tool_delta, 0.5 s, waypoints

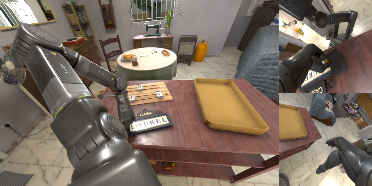R 424 153 26, 0 100 0, 88 0 47, 96, tips 15 -12 123, 21 106 124, 4 106 125, -13 107 122, -28 104 102. L -106 488 322, 9 100 1, -20 1 98, 4, tips 15 -34 124, 15 -61 125, 7 -45 63, -10 -43 56, -22 -42 51. Base. Head 62 38. Camera 1339, -5 64 77, 100 8 0

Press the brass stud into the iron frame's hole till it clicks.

R500500500500500500500 L504501509499500501496t507460478i509539476m500500500r500500500l501500500 B500500500 E499500
